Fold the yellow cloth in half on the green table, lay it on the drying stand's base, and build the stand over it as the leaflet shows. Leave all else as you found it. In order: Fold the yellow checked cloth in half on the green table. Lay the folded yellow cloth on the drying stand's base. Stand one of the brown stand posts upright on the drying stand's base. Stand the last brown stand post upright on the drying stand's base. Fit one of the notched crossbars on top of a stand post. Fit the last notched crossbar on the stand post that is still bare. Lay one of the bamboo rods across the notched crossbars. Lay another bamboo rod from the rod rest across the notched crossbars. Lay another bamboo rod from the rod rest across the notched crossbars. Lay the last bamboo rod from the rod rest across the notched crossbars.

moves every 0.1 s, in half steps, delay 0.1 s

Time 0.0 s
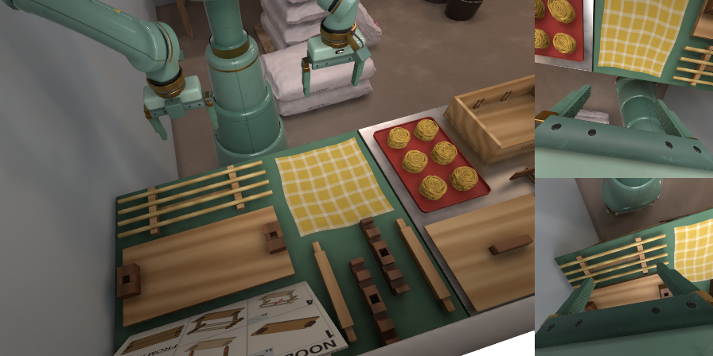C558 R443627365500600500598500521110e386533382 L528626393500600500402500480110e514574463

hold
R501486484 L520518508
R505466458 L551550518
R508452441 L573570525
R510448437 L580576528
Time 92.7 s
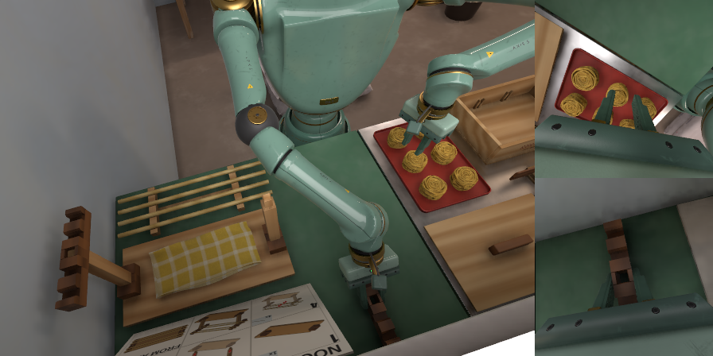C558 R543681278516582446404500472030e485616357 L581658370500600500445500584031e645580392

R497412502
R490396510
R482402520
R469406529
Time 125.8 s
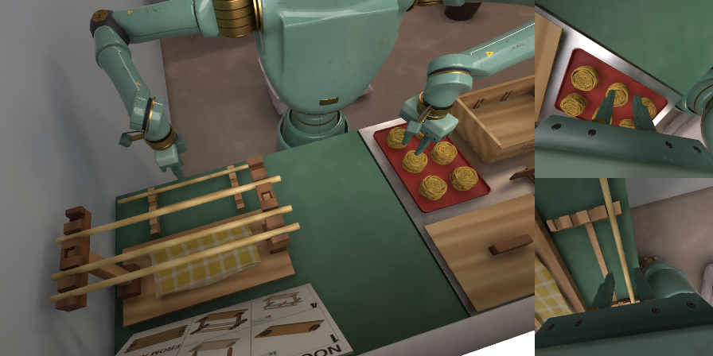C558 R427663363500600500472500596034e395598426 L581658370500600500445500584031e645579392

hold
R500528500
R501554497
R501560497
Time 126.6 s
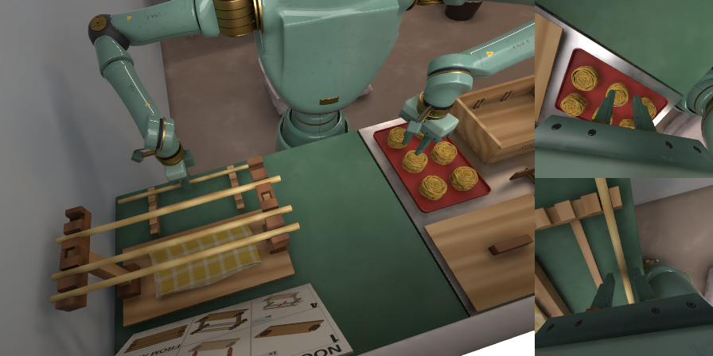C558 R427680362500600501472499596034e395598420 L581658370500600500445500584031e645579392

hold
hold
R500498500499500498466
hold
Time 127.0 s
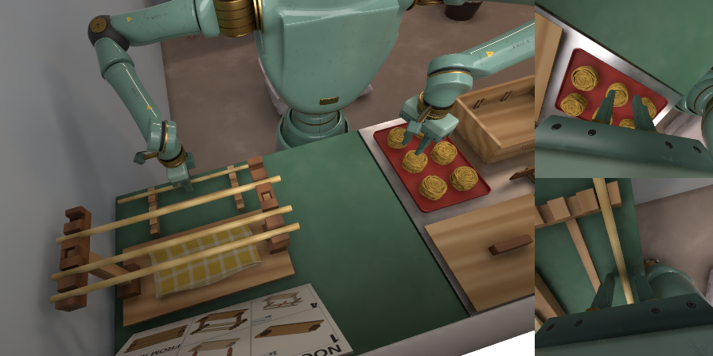C558 R427681362500600500472500596022e395598420 L581658370500600500445500584031e645579392

hold
hold
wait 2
R500456500
R501414494
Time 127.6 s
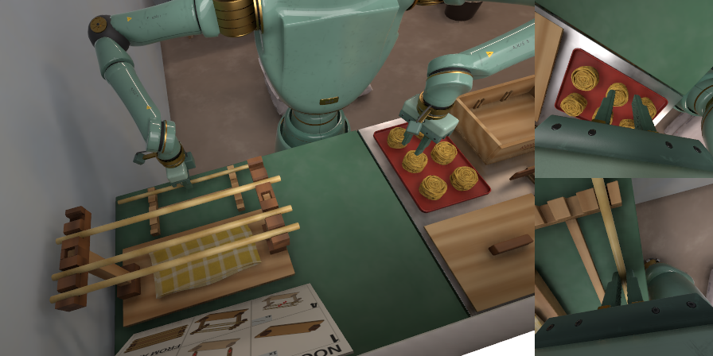C558 R427677362501600500472500596011e395598422 L581658370500600500445500584031e645579392

R504402485
R510406472501500502500
R513408462
R512408458
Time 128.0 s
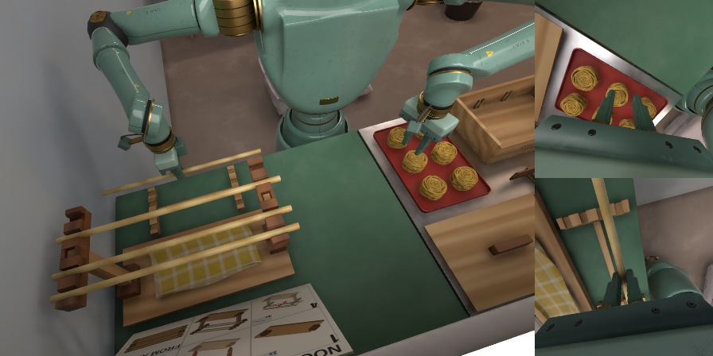C558 R429657357500600500472500596011e395596420 L581658370500600500445500584031e645579392

R514408457
R515408455
R515408455
R514410457
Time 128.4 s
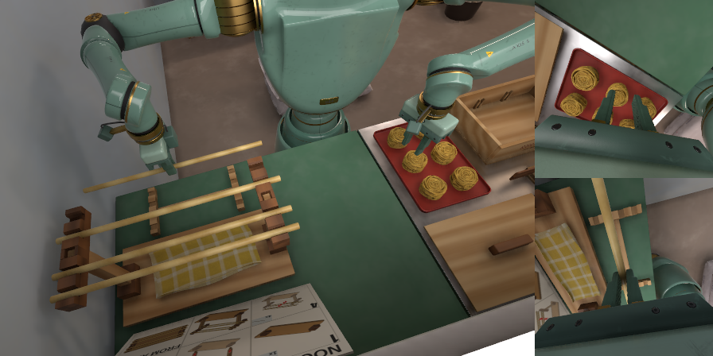C558 R432637347500600500472500596011e397592409 L581658370500600500445500584031e645579392

R514410457e518464449 Le499500498
R514412454
R517424447
R520444438
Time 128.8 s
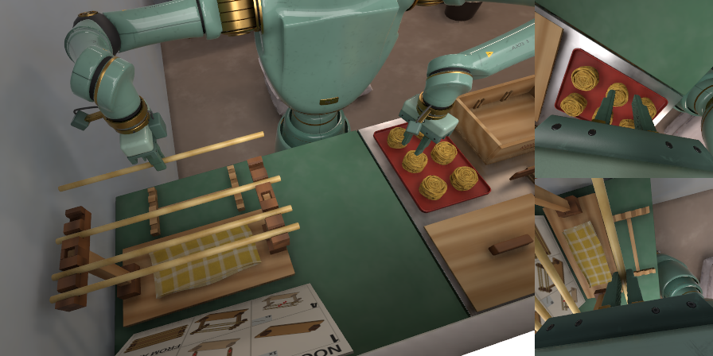C558 R435619337500600500471500596011e403584397 L581658370500600500445500584031e645579392

R522466422
R526482417
R518494444
R506498481497500499500
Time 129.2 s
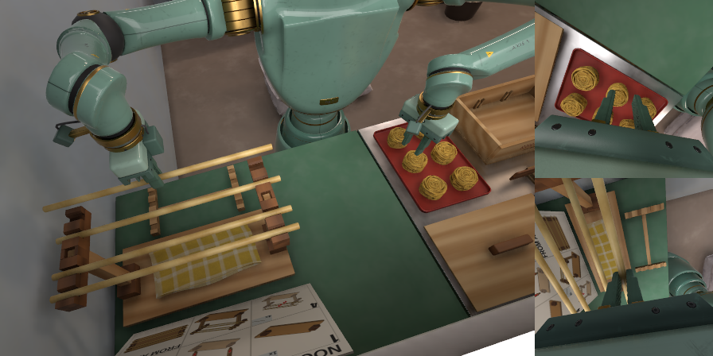C558 R440614321500600501471499596011e412578384 L581658370500600500445500584031e645579392

hold
hold
hold
hold
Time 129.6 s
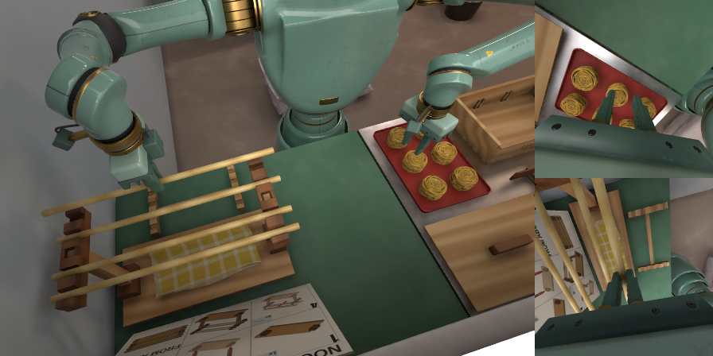C558 R440614321500600500472500596011e412578385 L581658370500600500445500584031e645579392

R501506502
R501514502
R500522500
R500524500
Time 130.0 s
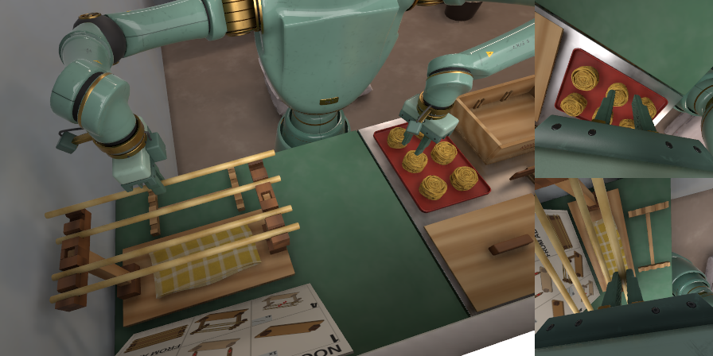C558 R440617321500600500472500596011e411580385 L581658370500600500445500584031e645579392

R501524502
R501526502
R500524500
R499522503
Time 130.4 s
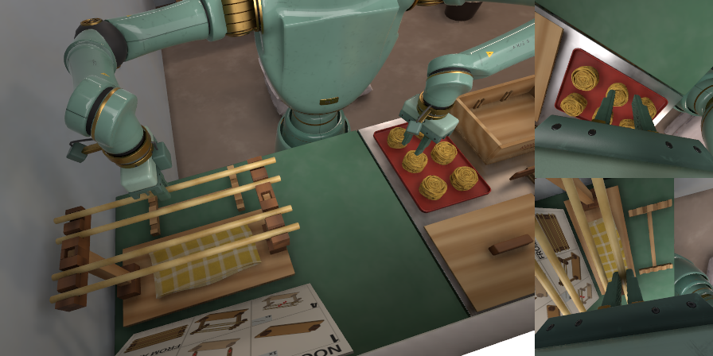C558 R440622321500600500472500596011e410582385 L581658370500600500445500584031e645579392

R499512503
hold
hold
hold
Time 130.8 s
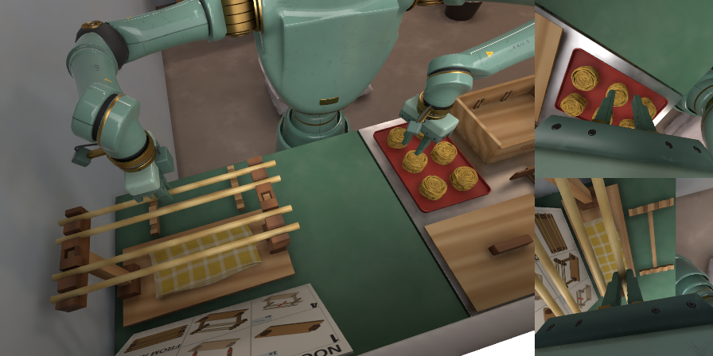C558 R440624321500600500472500596011e410583385 L581658370500600500445500584031e645579392

R500498500500500500516
hold
hold
R501500502
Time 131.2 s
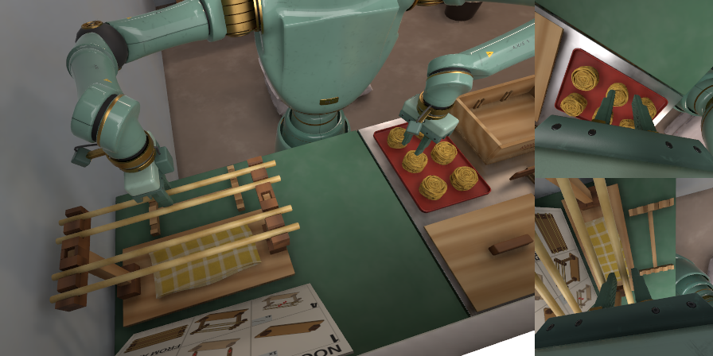C558 R440624321500600500472500596027e410583385 L581658370500600500445500584031e645579392

hold
hold
R499466503
R500436507500502500509
R505434525
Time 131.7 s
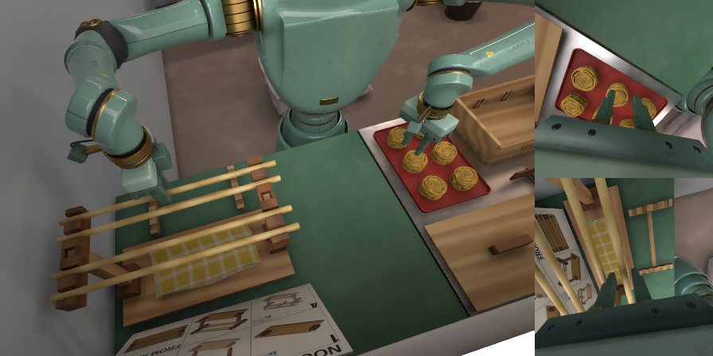C558 R440618322500600500472500596036e411580385 L581658370500600500445500584031e645579392

R510448546500500500517
R511462565
R513470579500500500513
R514474585
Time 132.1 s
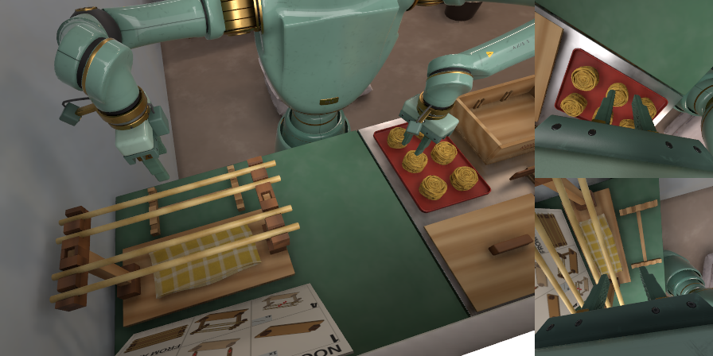C558 R442609335500600499472501596066e406578392 L581658370500600500445500584031e645579392

R516474584503500501517
R516476584
R515478579502500499500
R510486549
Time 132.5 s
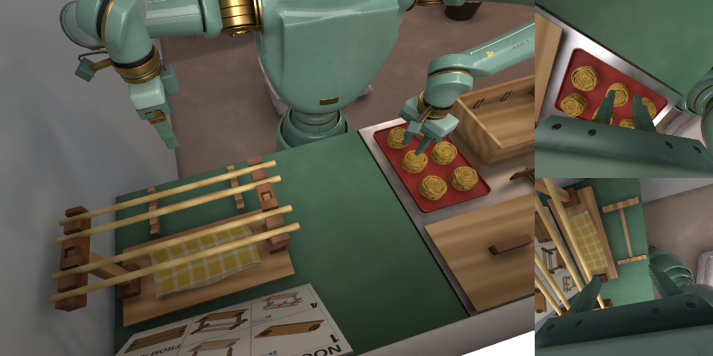C558 R445603352500600499472501596083e402580400 L581658370500600500445500584031e645579392

R504494519
hold
R500500500
hold
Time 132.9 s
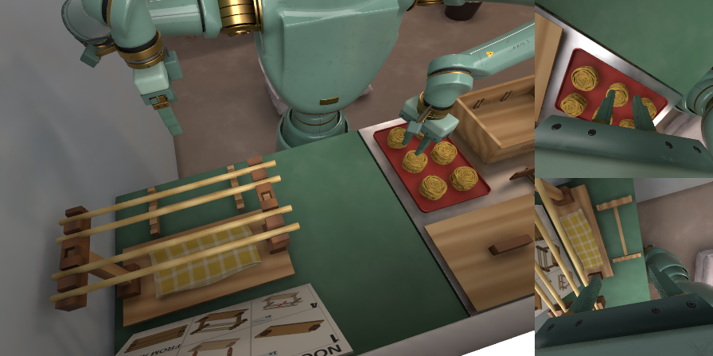C558 R446603354500600500472500596083e402580401 L581658370500600500445500584031e645579392

hold
hold
hold
hold
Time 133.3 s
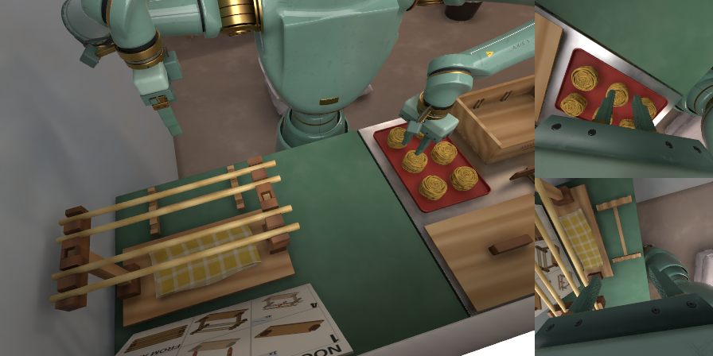C558 R446603354500600500472500596083e402580401 L581658370500600500445500584031e645579392

hold
hold
hold
hold
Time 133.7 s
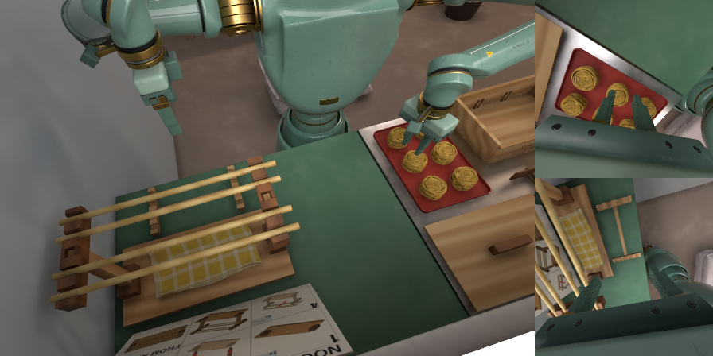C558 R446603354500600500472500596083e402580401 L581658370500600500445500584031e645579392

done
